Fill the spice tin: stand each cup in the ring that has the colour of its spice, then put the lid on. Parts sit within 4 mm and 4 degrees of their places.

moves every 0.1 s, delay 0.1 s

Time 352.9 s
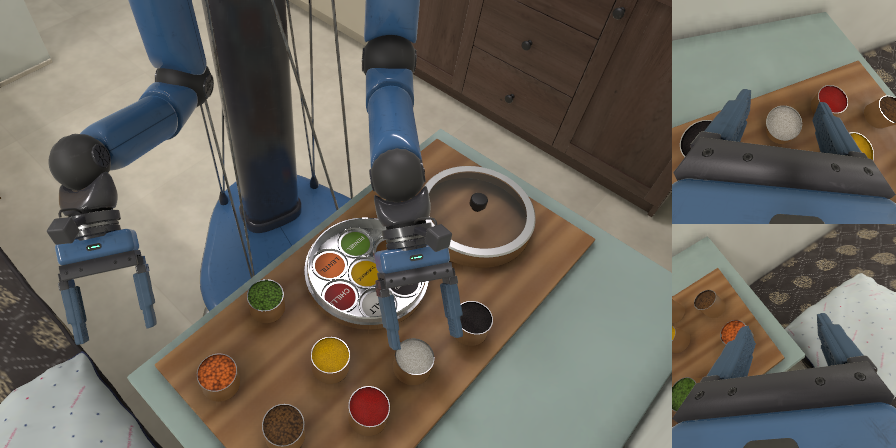C553 R427675336522559422404500472078e431666455 L531683338518558420402500478078e523660464

L501513495
L501514494
L501512495
L501509496
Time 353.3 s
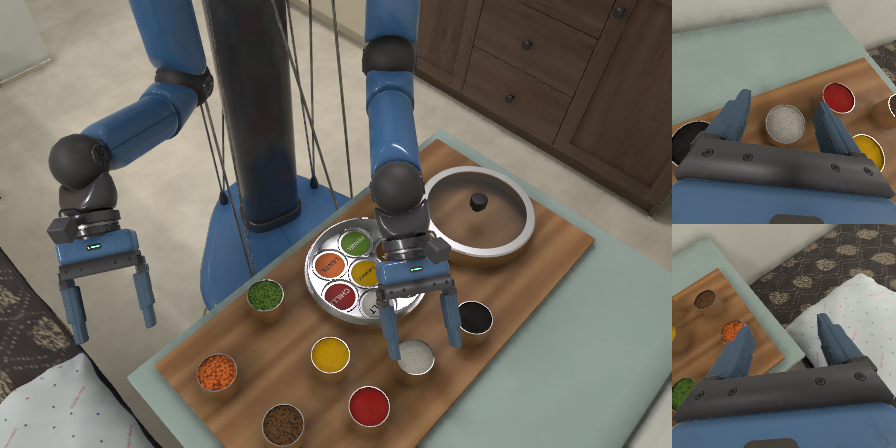C553 R427675336522559422404500472078e431666455 L532688336518558420402500478078e523659462

L501505497500500500467
L500503498
hold
L500501500
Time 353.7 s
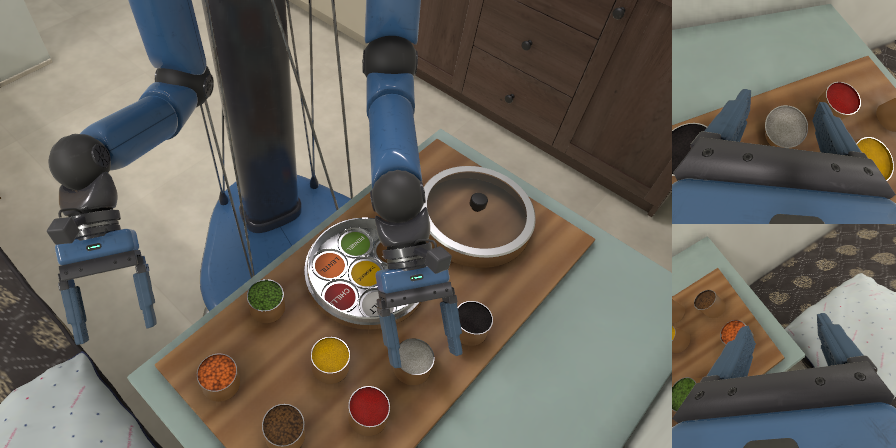C553 R427675336522559422404500472078e431666455 L532690334518558420402500478078e523659461

hold
hold
hold
hold
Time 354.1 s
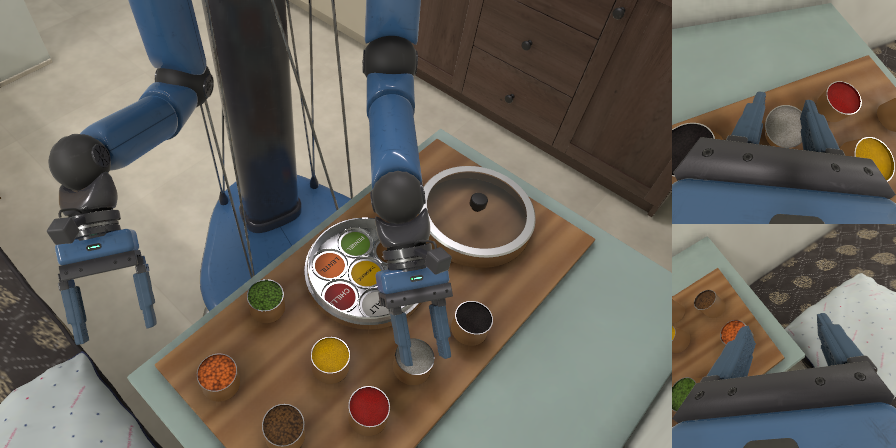C553 R427675336522559422404500472078e431666455 L532691334518558420402500478045e523659461

hold
L500492501
L500484501500500500533
L499479504
L498478507
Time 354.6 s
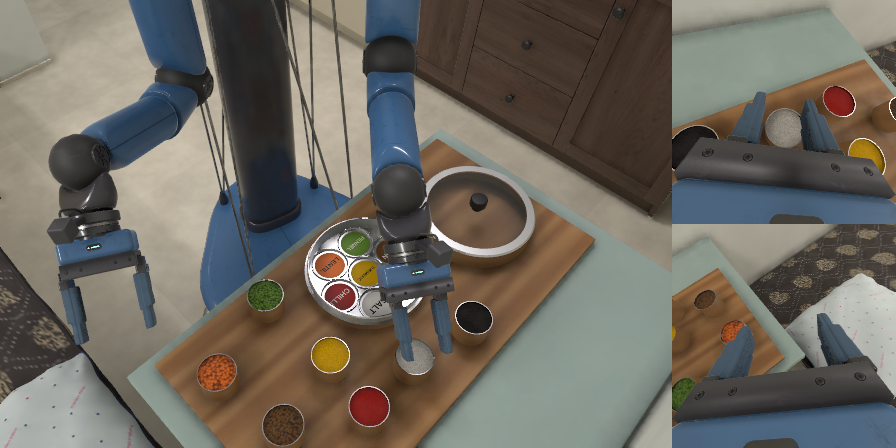C553 R427675336522559422404500472078e431666455 L532686335518558420402500478045e523659461

L498489508
L499501507
L500504504
hold
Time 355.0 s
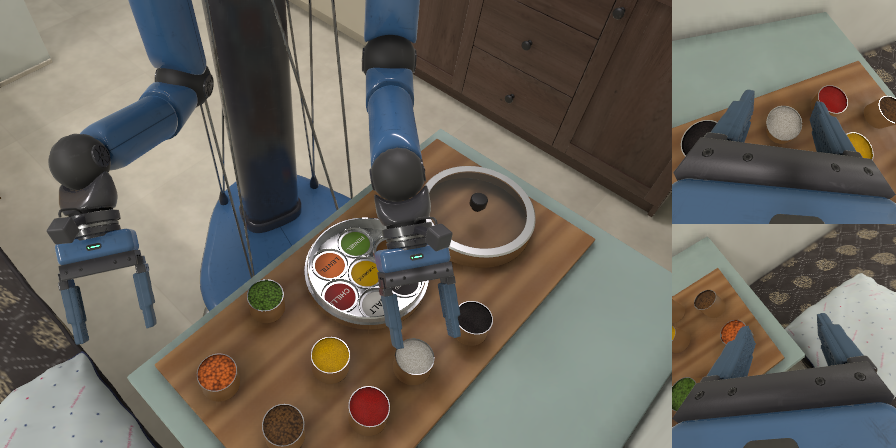C553 R427675336522559422404500472078e431666455 L531683338518558420402500478077e523660464

hold
hold
L500500500
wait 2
L500506497
L500513494
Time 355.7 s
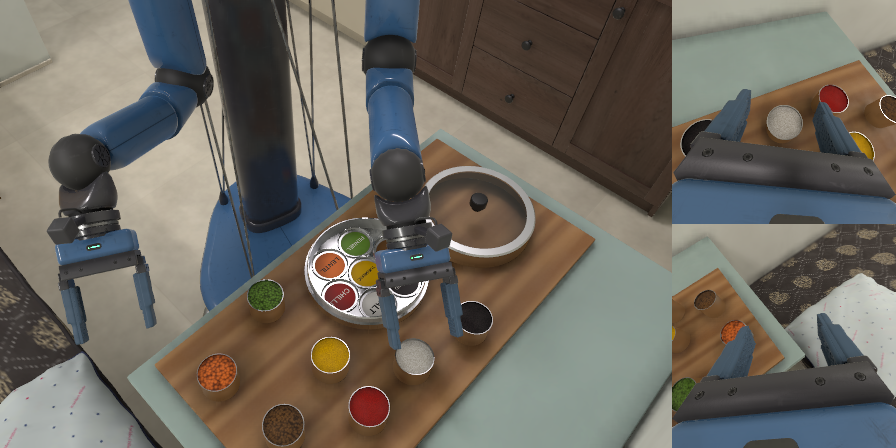C553 R427675336522559422404500472078e431666455 L531683338518558420402500478078e523660464

L501514493
L501512494
L501509496
L501506498500500500467
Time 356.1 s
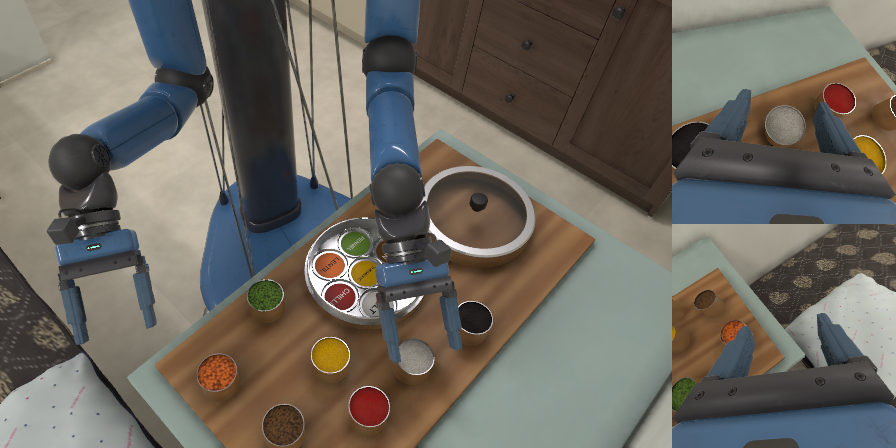C553 R427675336522559422404500472078e431666455 L532689335518558420402500478078e523659462

L500503499
L500502499
hold
L500500500
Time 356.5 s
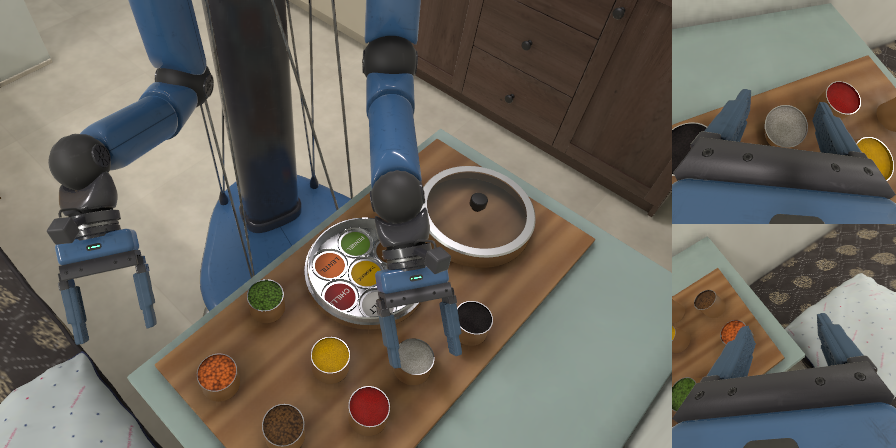C553 R427675336522559422404500472078e431666455 L532691334518558420402500478076e523659461

hold
hold
hold
hold
L500492500
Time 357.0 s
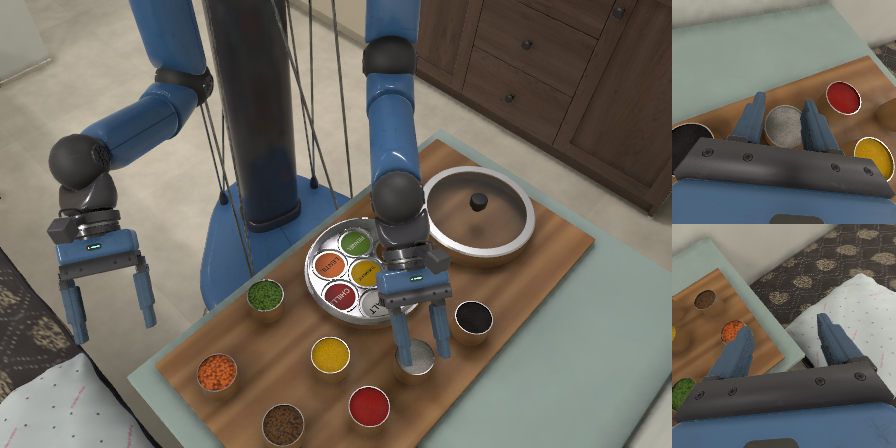C553 R427675336522559422404500472078e431666455 L532691334518558420402500478045e523659461

L500484501500500500533
L499478505
L499478508
L499489508
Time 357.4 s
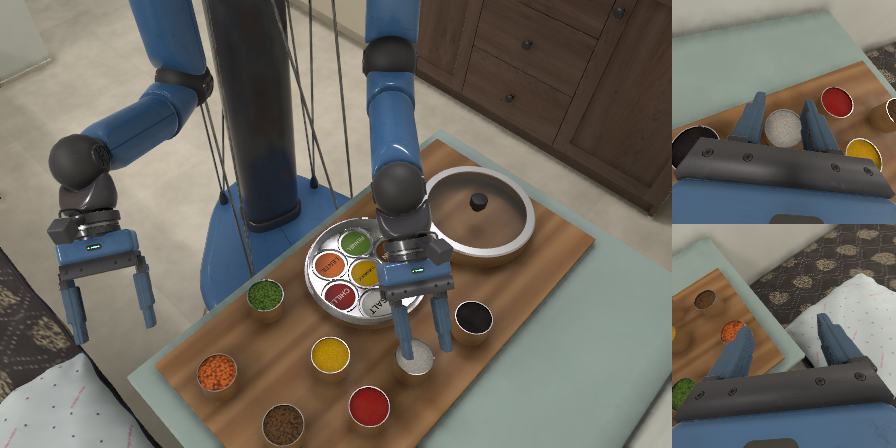C553 R427675336522559422404500472078e431666455 L532685335518558420402500478050e523659461

L499501506
L499504503
L500502501
hold
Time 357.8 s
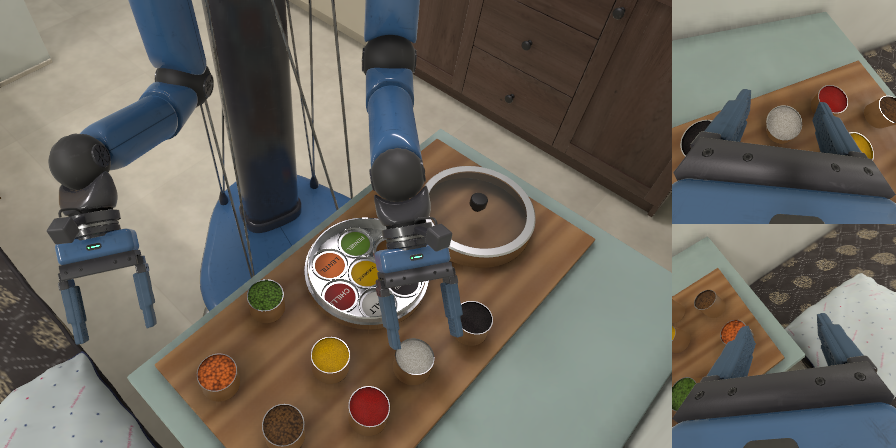C553 R427675336522559422404500472078e431666455 L531683338518558420402500478078e523660464

hold
L500506498
L501512495
L501514493
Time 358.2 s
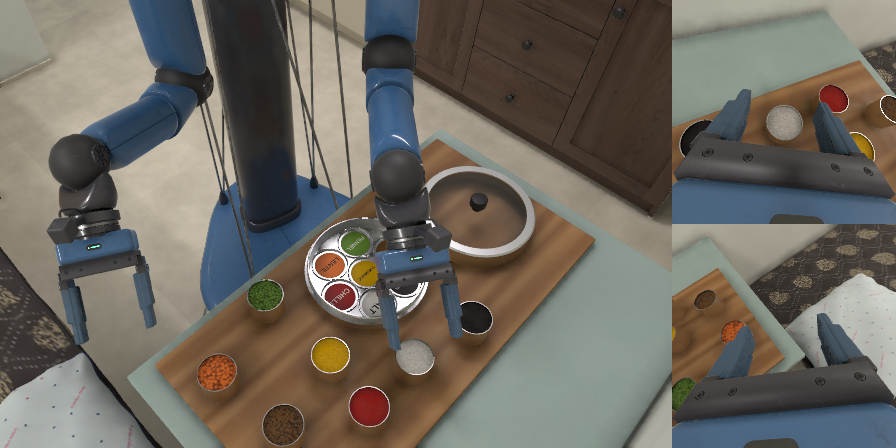C553 R427675336522559422404500472078e431666455 L531684338518558420402500478078e523660464

L501513494
L501509496
L501505498500500500467
L500503498
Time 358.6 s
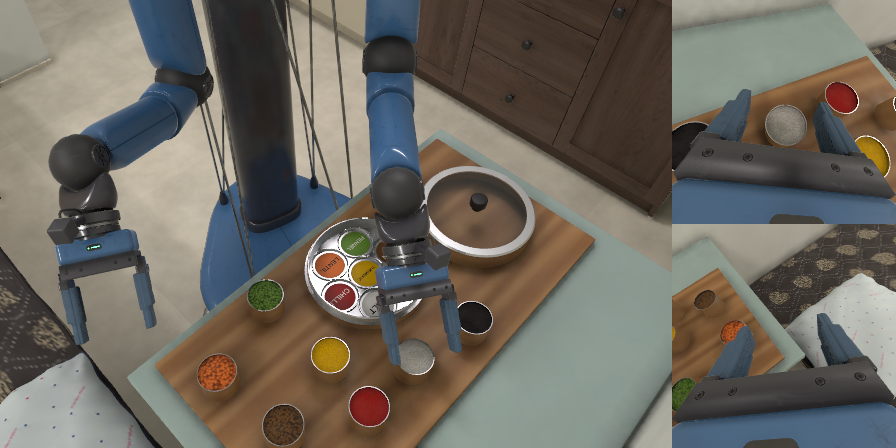C553 R427675336522559422404500472078e431666455 L532690335518558421402500478078e523659462

hold
L500501500
hold
hold
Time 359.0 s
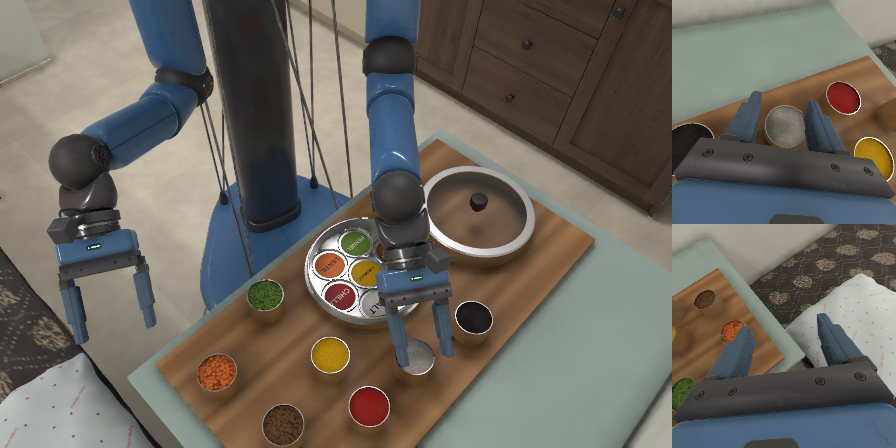C553 R427675336522559422404500472078e431666455 L532691334518558420402500478047e523659461

hold
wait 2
L500492500
L500484501500500500533
L499478504
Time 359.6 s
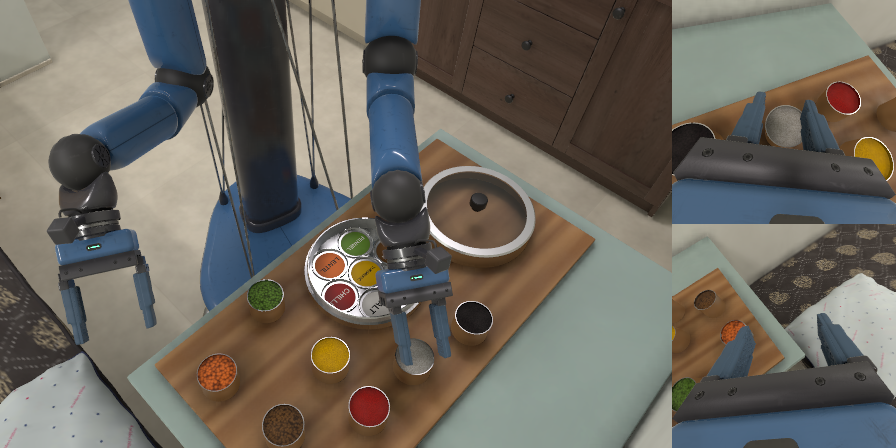C553 R427675336522559422404500472078e431666455 L532689334518558420402500478045e523659461

L498478508
L498489508
L499501506
L500504503
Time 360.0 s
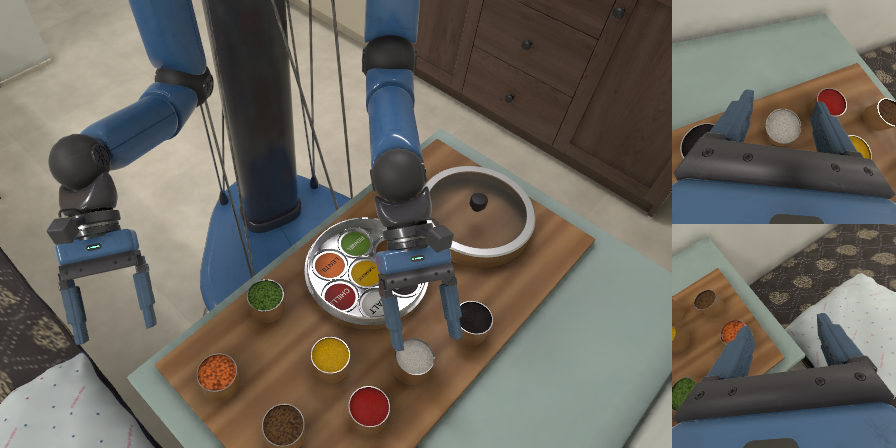C553 R427675336522559422404500472078e431666455 L531682337518558421402500478078e523659463

hold
hold
hold
L500506498
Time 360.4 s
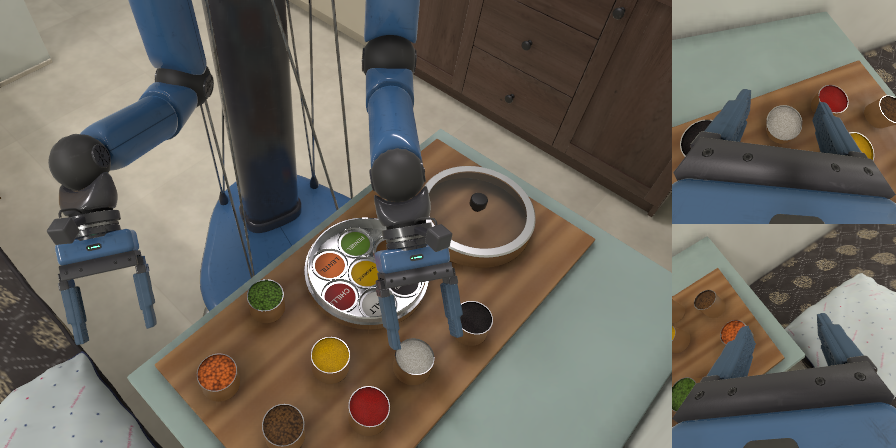C553 R427675336522559422404500472078e431666455 L531683338518558420402500478078e523660464

L501513495
L501514494
L501512494
L501509495
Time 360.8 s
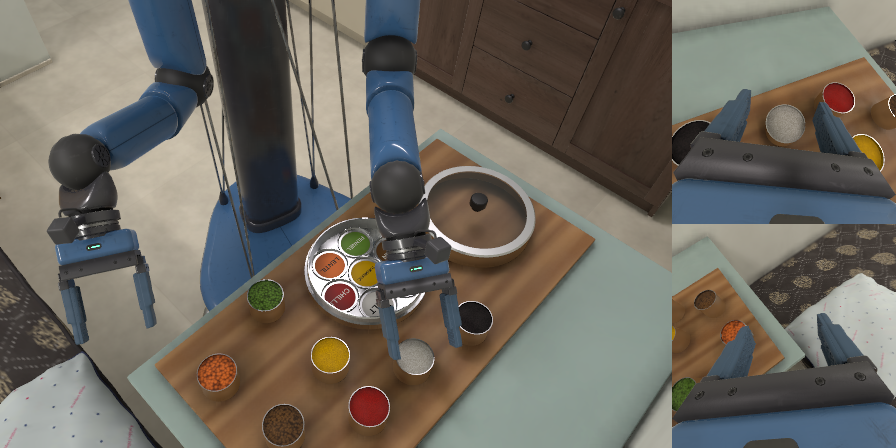C553 R427675336522559422404500472078e431666455 L532688336518558421402500478078e523659462

L501506497500500500467
L500503499
L500502500
L500501500
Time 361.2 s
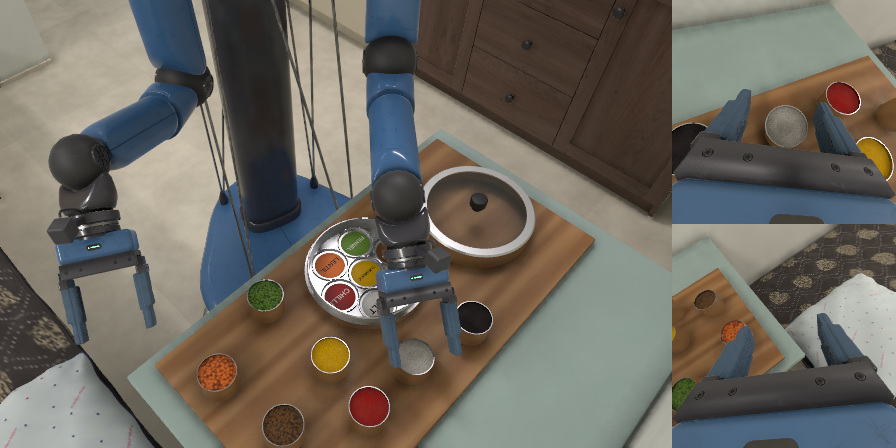C553 R427675336522559422404500472078e431666455 L532690335518558421402500478078e523659461

hold
hold
hold
hold
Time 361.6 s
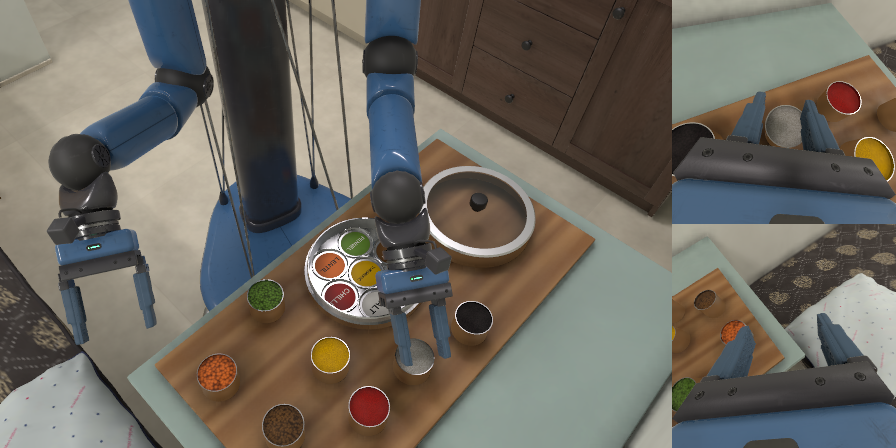C553 R427675336522559422404500472078e431666455 L532691334518558421402500478045e523659461

hold
L500492500
L500484501500500500533
L499479504
L498478507
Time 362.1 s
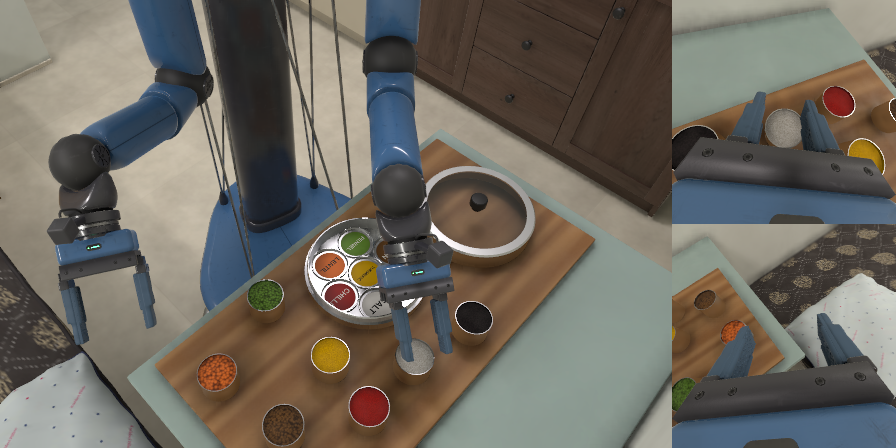C553 R427675336522559422404500472078e431666455 L532686335518558421402500478045e523659461

L498489508
L499501507
L500504503
hold
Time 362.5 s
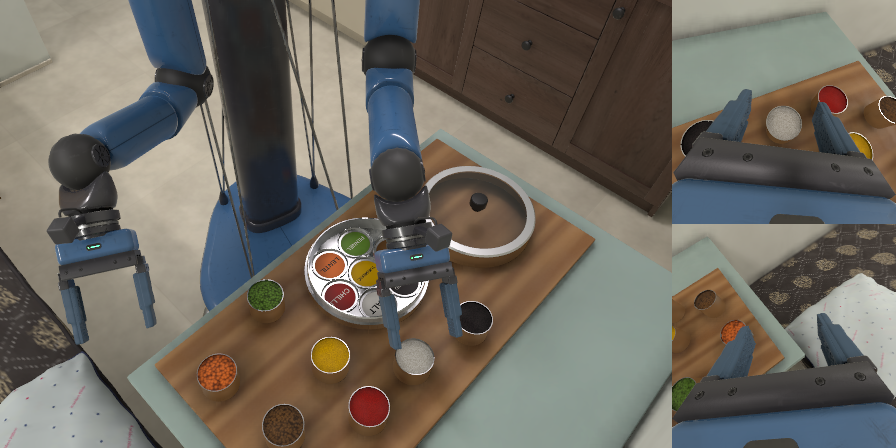C553 R427675336522559422404500472078e431666455 L531683338518558421402500478078e523660463

hold
L500500501
hold
hold
hold
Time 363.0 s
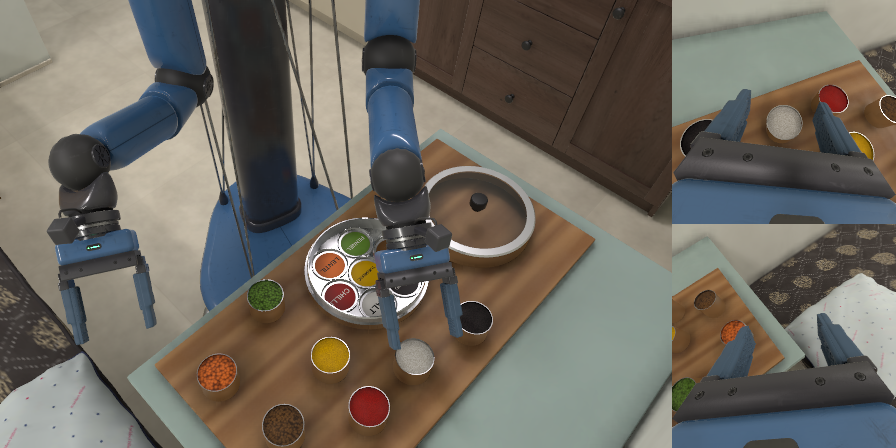C553 R427675336522559422404500472078e431666455 L531683338518558421402500478078e523660464

L500506497
L501513494
L501514493
L501512494
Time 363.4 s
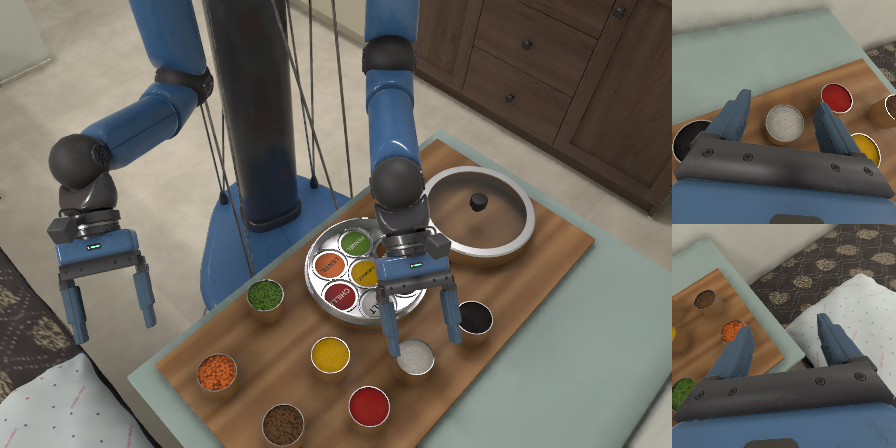C553 R427675336522559422404500472078e431666455 L531687336518558421402500478078e523659463

L501509496
L501506498500500500467
L500503499
L500502499
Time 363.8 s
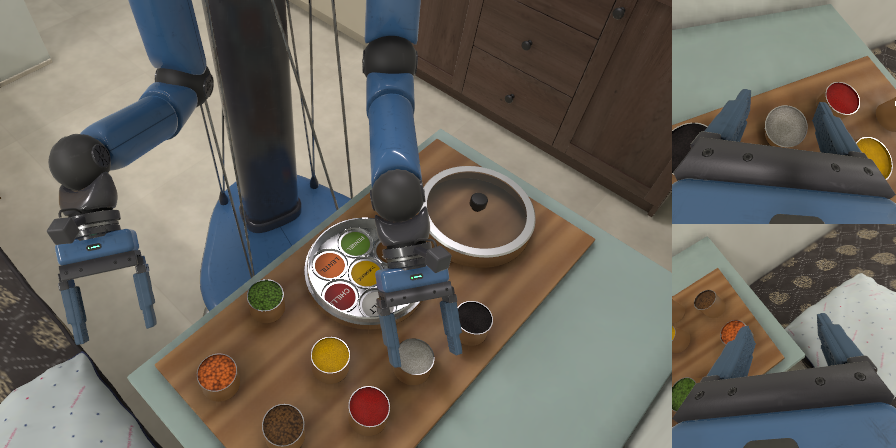C553 R427675336522559422404500472078e431666455 L532690335518558420402500478078e523659461

hold
hold
hold
hold
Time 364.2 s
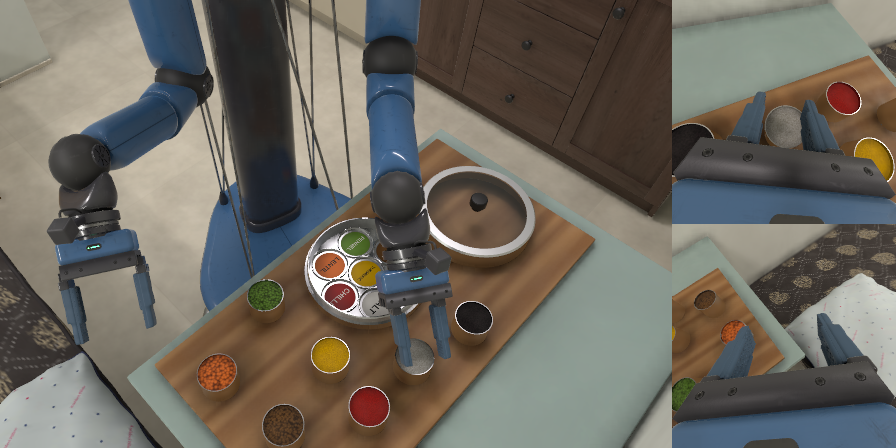C553 R427675336522559422404500472078e431666455 L532691334518558421402500478045e523659461

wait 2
L500492500
L500484501500500500533
L499479505
L499478508
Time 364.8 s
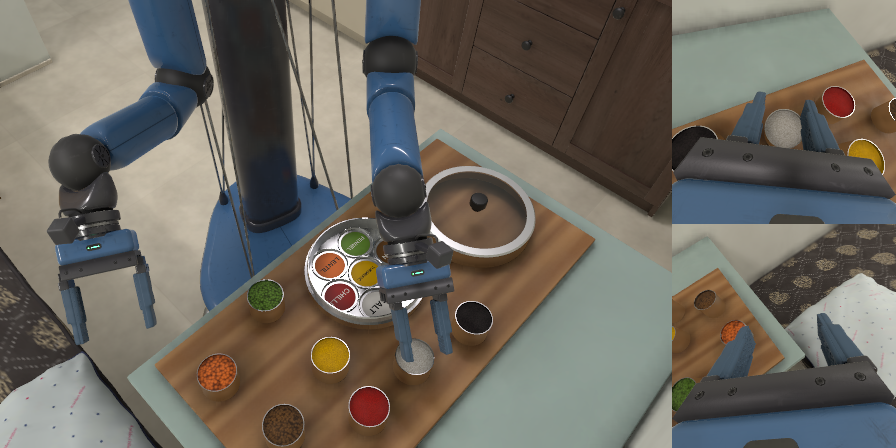C553 R427675336522559422404500472078e431666455 L532686335518558421402500478045e523659461

L499489508
L499501506
L499504503
hold
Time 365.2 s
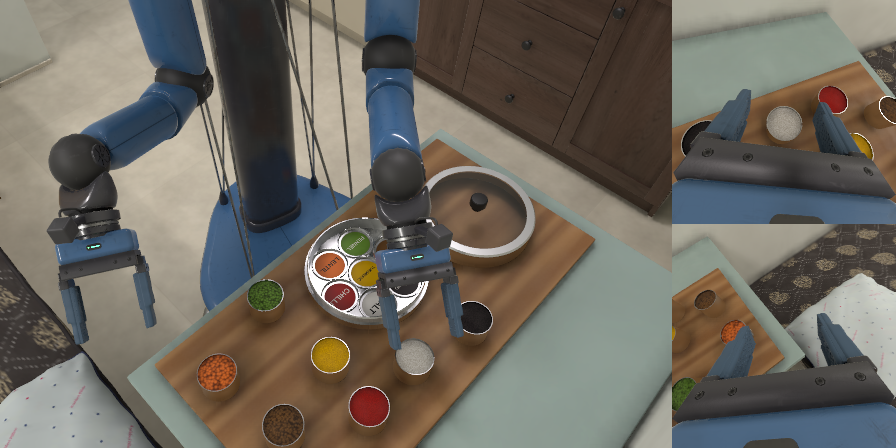C553 R427675336522559422404500472078e431666455 L531683338518558421402500478078e523660463

hold
L500507498
L501513495
L502514494
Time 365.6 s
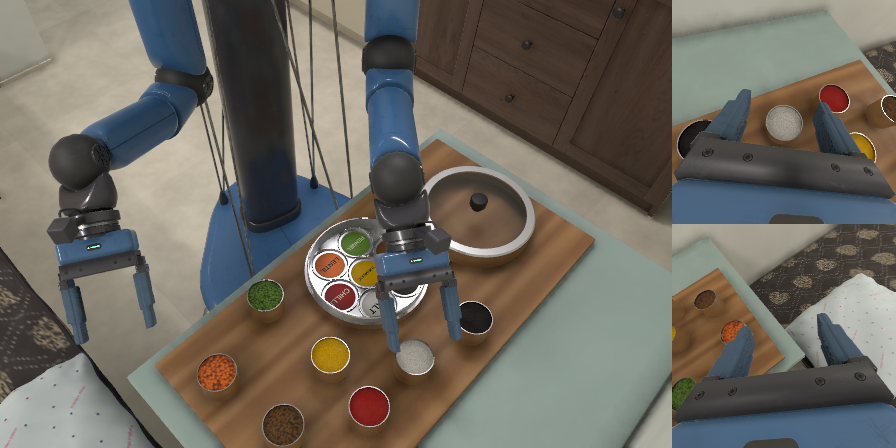C553 R427675336522559422404500472078e431666455 L531685337518558421402500478078e523660463

L501512494
L501509496
L500506498500500500467
L500503499
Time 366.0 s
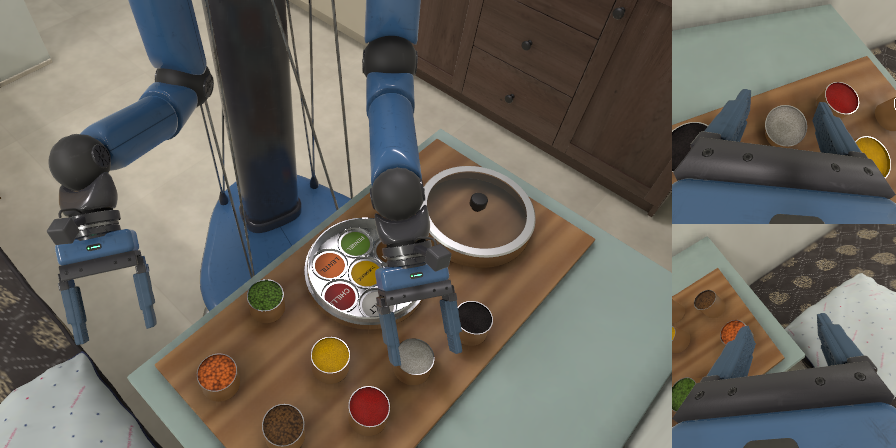C553 R427675336522559422404500472078e431666455 L532690335518558421402500478078e523659461

L500502499
hold
hold
hold
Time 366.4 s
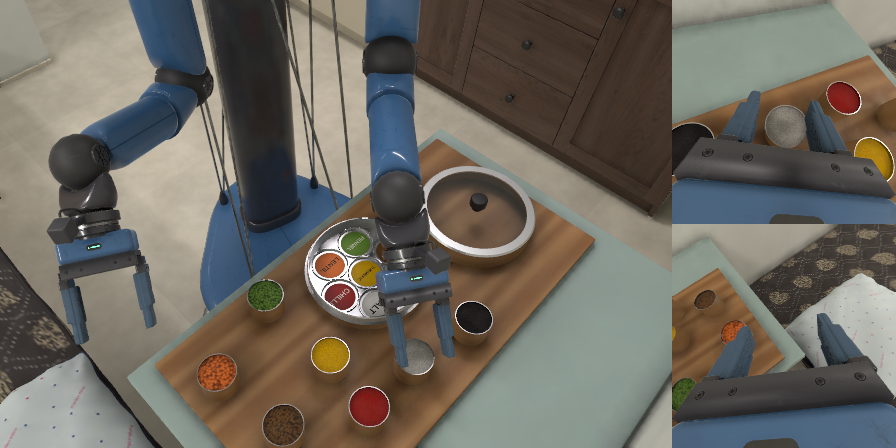C553 R427675336522559422404500472078e431666455 L532691334518558421402500478050e523659461

hold
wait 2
L500492501
L500484501499500500533
L499479504
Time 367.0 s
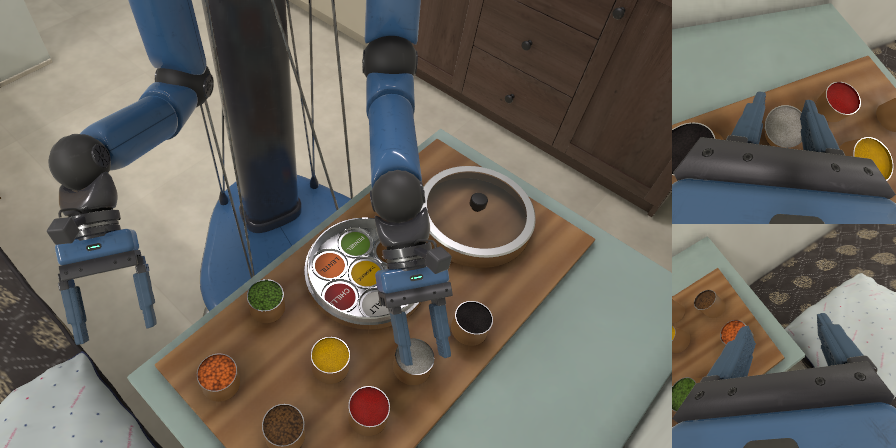C553 R427675336522559422404500472078e431666455 L532689335518558421402500478045e523659461

L499478507
L499489508
L499501506
L499504503
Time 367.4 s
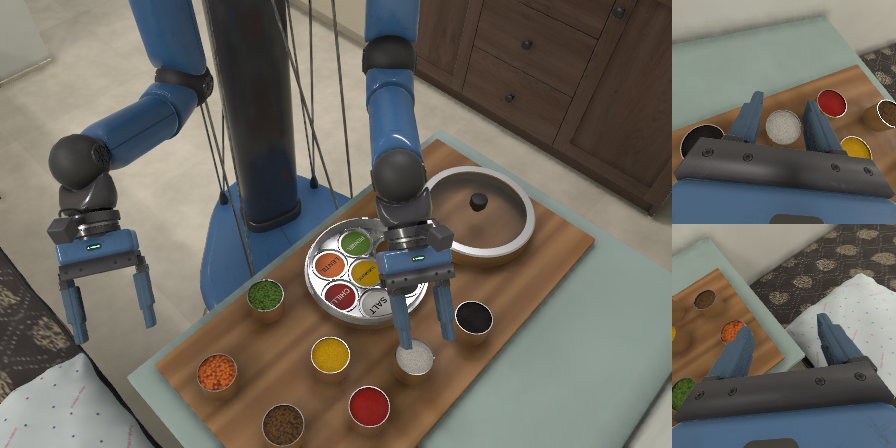C553 R427675336522559422404500472078e431666455 L531682337518557420402500478057e523659463

hold
hold
hold
L500500501
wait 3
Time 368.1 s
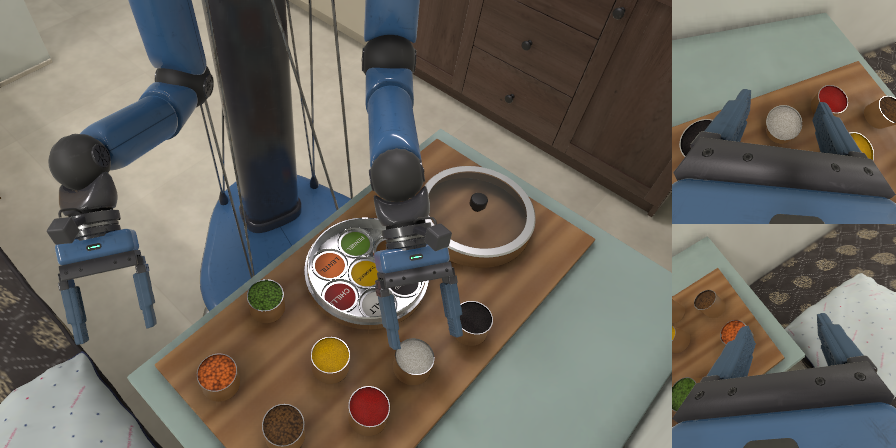C553 R427675336522559422404500472078e431666455 L531683338518557420402500478078e523660464

L501506497
L501513494
L501514493
L501512494
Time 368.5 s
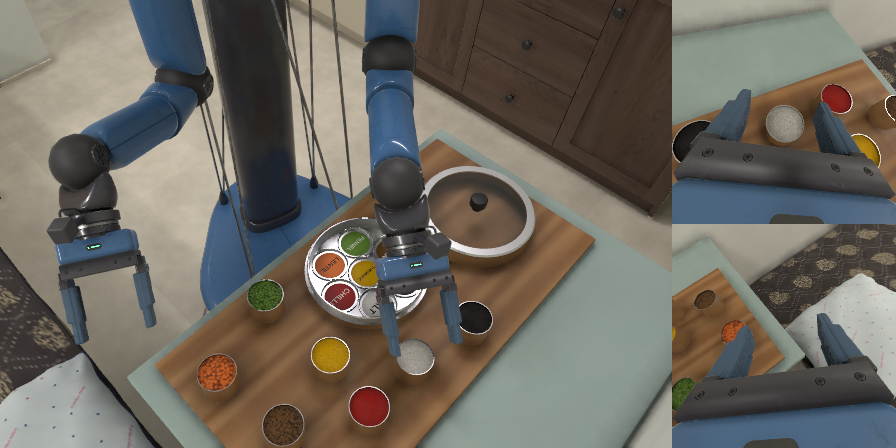C553 R427675336522559422404500472078e431666455 L531687336518557420402500478078e523659463

L501509496
L500506498500500500467
L500503499
L500502499
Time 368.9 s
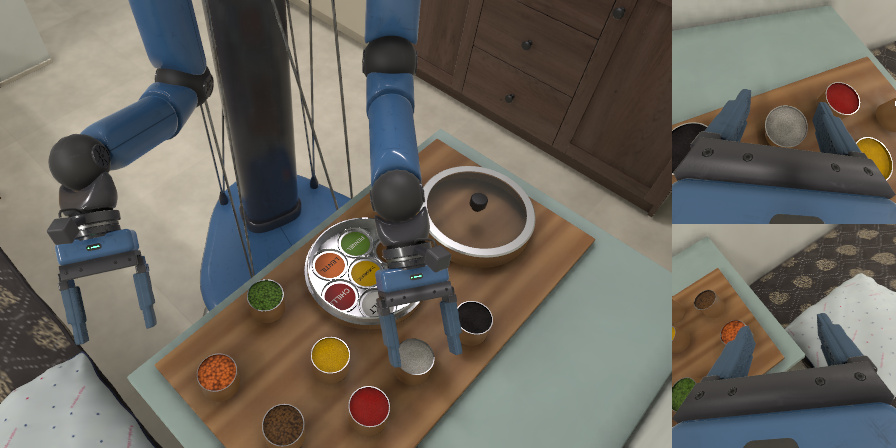C553 R427675336522559422404500472078e431666455 L532690335518557420402500478078e523659461

hold
hold
hold
hold
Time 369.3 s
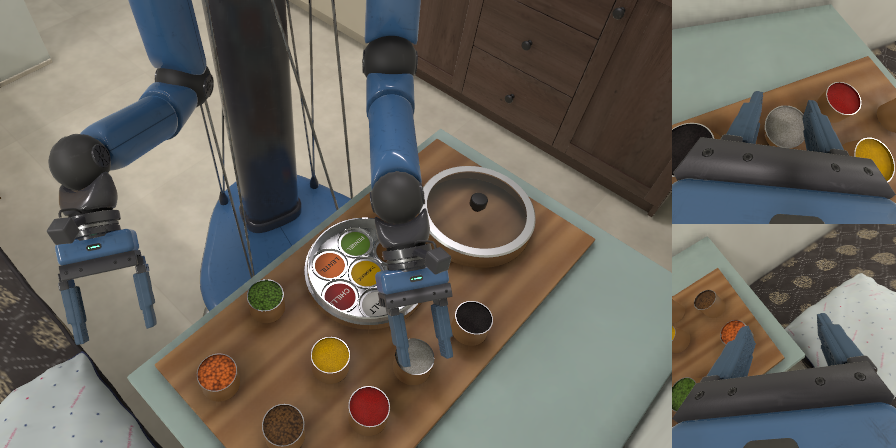C553 R427675336522559422404500472078e431666455 L532691334518557420402500478045e523659461

hold
hold
L500492500
L500484501500500500533
L499478505
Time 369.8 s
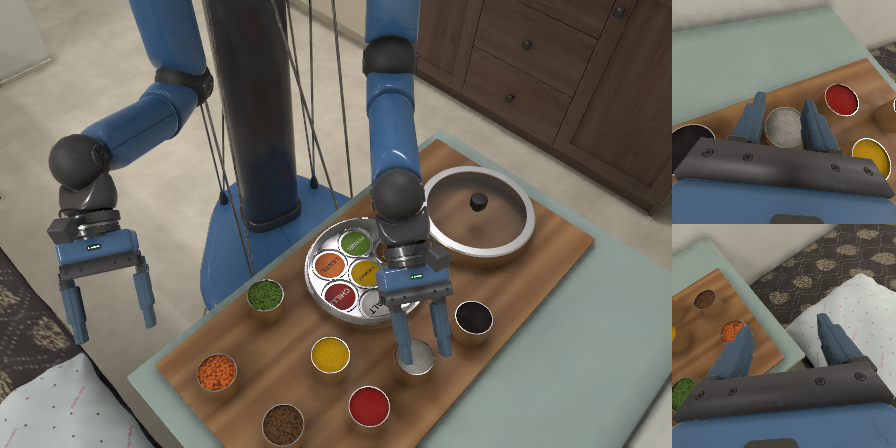C553 R427675336522559422404500472078e431666455 L532688334518557420402500478045e523659461

L498478508
L498489508
L499501506
L500505503
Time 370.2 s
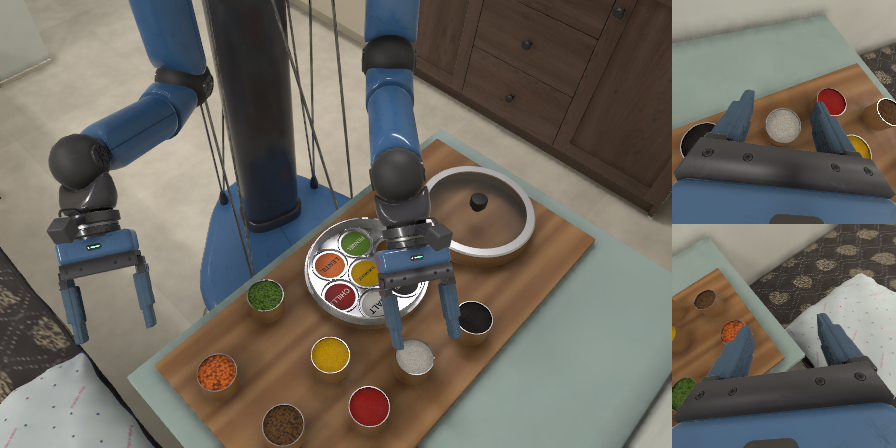C553 R427675336522559422404500472078e431666455 L531682337518558420402500478077e523659463

hold
hold
hold
L501506498
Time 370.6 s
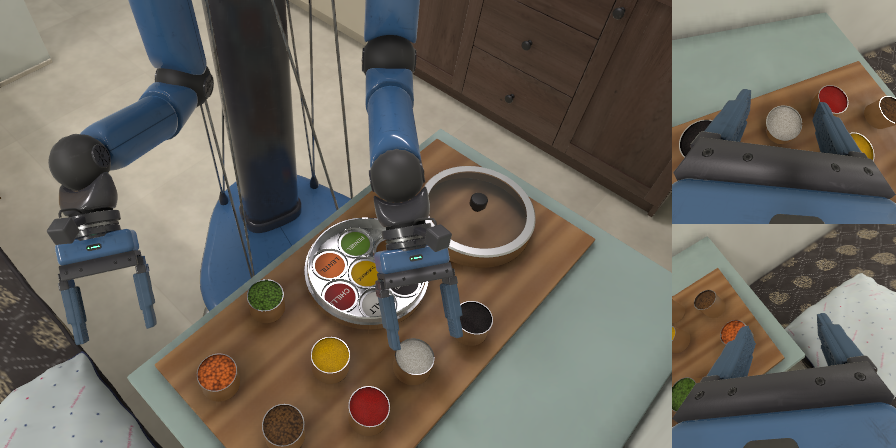C553 R427675336522559422404500472078e431666455 L531683338518557420402500478078e523660464

L501512495
L501514494
L501512494
L501509496
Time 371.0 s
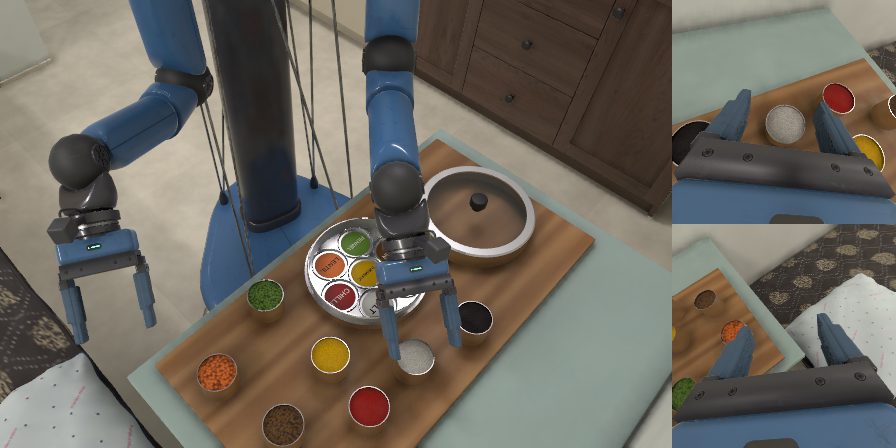C553 R427675336522559422404500472078e431666455 L532688336518558420402500478078e523659463

L500506497500500500467
L500503499
L500501500
L500501500
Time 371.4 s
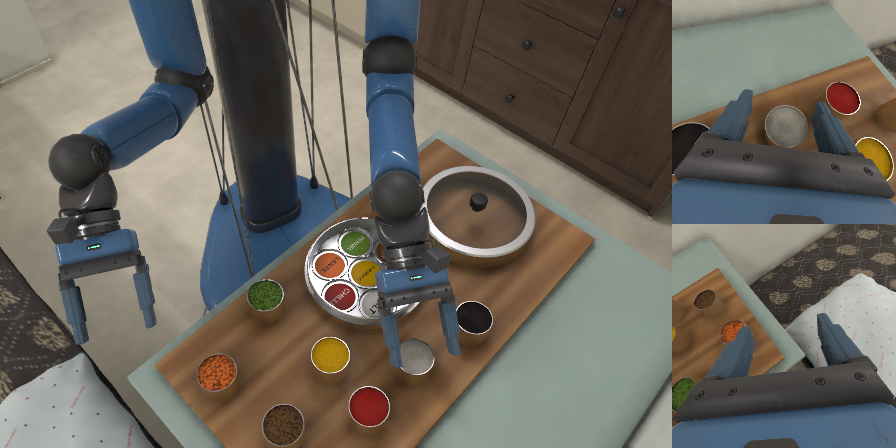C553 R427675336522559422404500472078e431666455 L532690335518557420402500478067e523659461

hold
hold
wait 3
L500492500
L500484501500500500533
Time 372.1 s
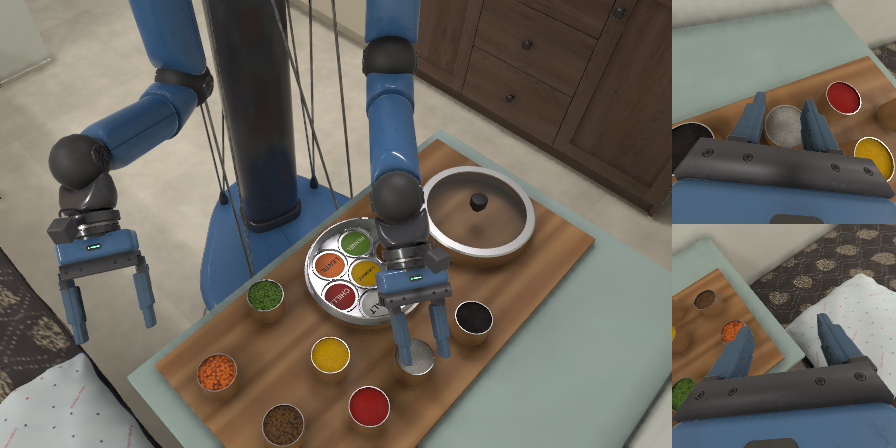C553 R427675336522559422404500472078e431666455 L532691334518558420402500478045e523659461

L499478504
L499478508
L499489508
L499501506
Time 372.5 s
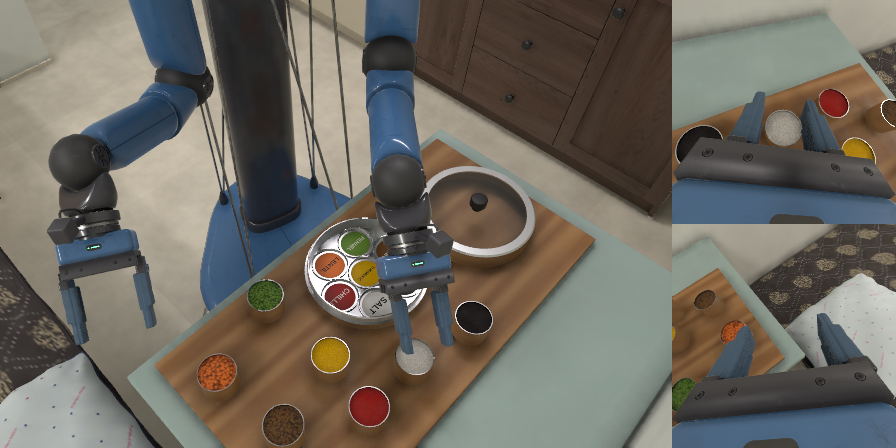C553 R427675336522559422404500472078e431666455 L532682336518558420402500478053e523659462

L499504503
hold
hold
hold
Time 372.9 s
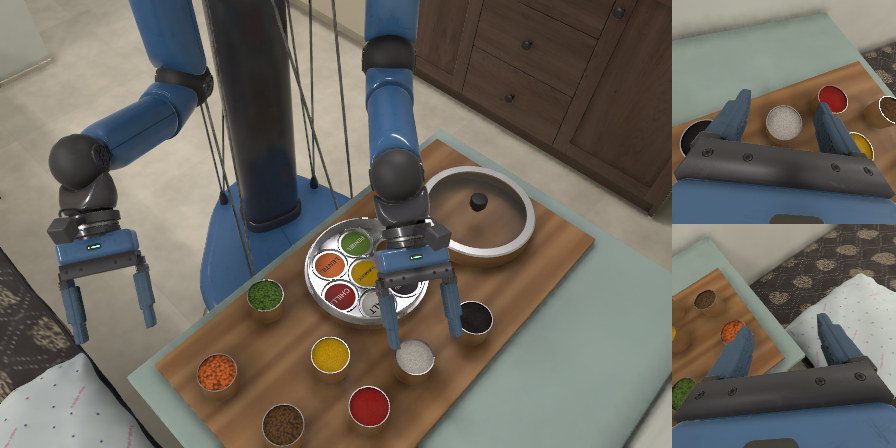C553 R427675336522559422404500472078e431666455 L531683338518558420402500478078e523660464

L501507498
L501513495
L501514493
L501512494
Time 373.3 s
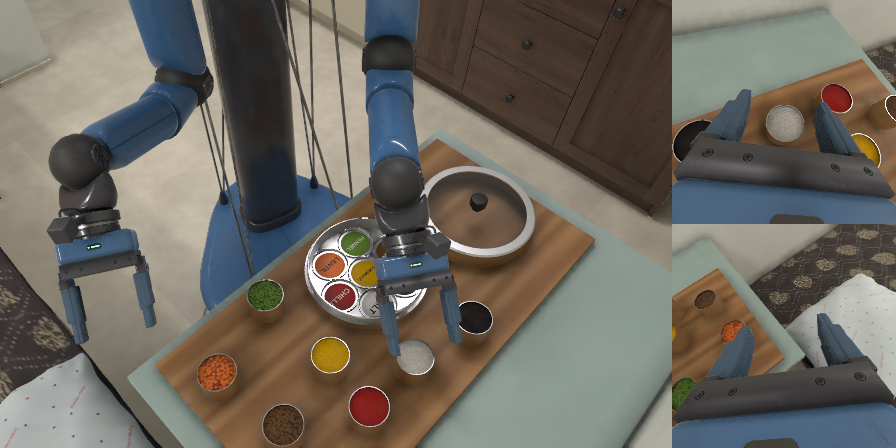C553 R427675336522559422404500472078e431666455 L531686337518558420402500478078e523659463

L501509496
L501506498500500500467
L500503499
L500502499
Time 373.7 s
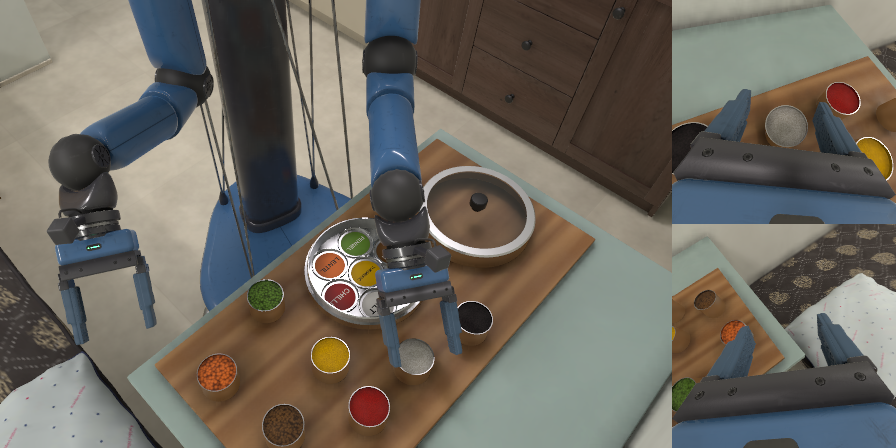C553 R427675336522559422404500472078e431666455 L532690335518558420402500478078e523659461

hold
hold
hold
hold
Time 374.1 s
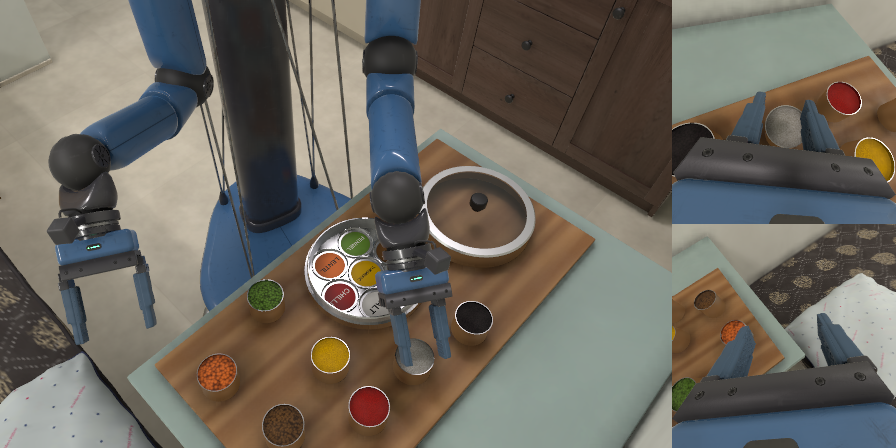C553 R427675336522559422404500472078e431666455 L532691334518558420402500478045e523659461

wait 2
L500492501
L500484501500500500533
L499479504
L498478507
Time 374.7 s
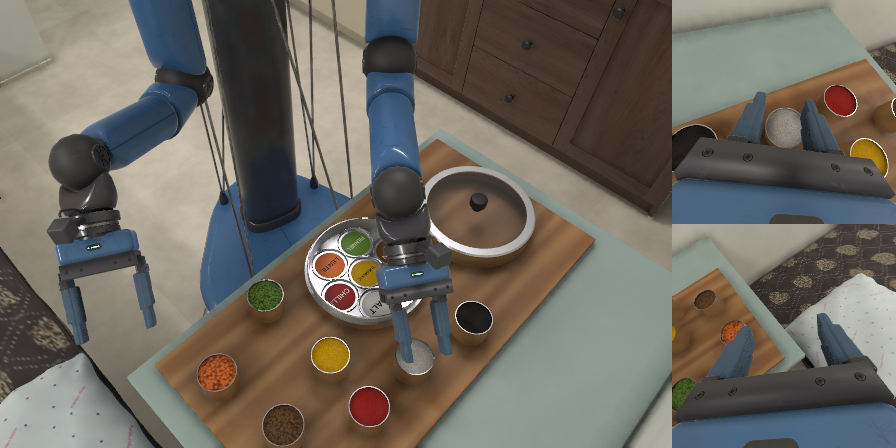C553 R427675336522559422404500472078e431666455 L532687335518558420402500478045e523659461

L498489508
L499501507
hold
hold
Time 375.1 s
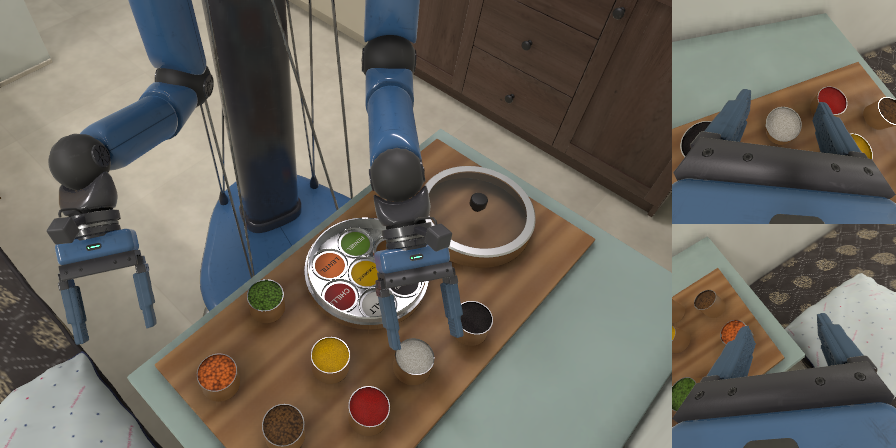C553 R427675336522559422404500472078e431666455 L531682338518558420402500478078e523660464

hold
L500507497
L501513495
L501514494
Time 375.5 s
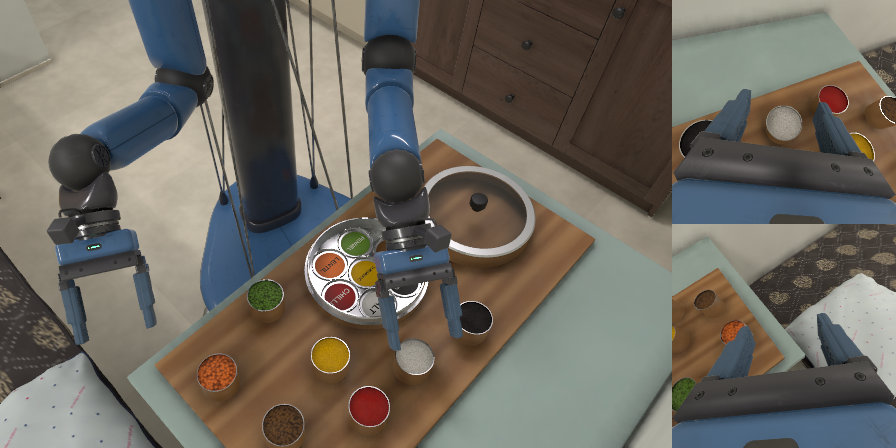C553 R427675336522559422404500472078e431666455 L531684337518558420402500478078e523660463

L501512494
L501509495
L501506497500500500467
L500503499
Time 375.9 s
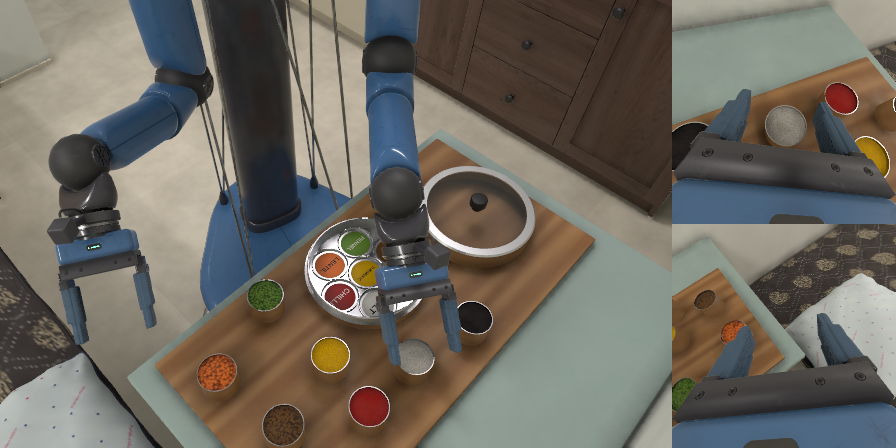C553 R427675336522559422404500472078e431666455 L532689335518558420402500478078e523659461

L500502500
hold
L500500500
hold
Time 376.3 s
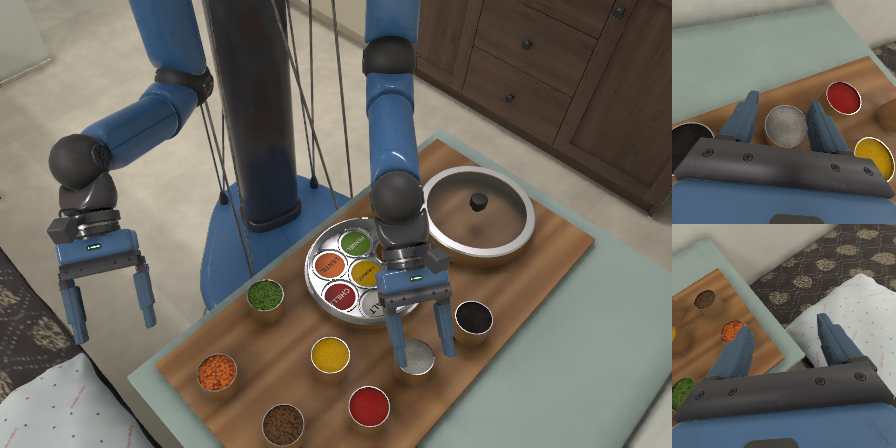C553 R427675336522559422404500472078e431666455 L532691334518558420402500478053e523659461

hold
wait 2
L500492500
L500484501500500500533
L499479504
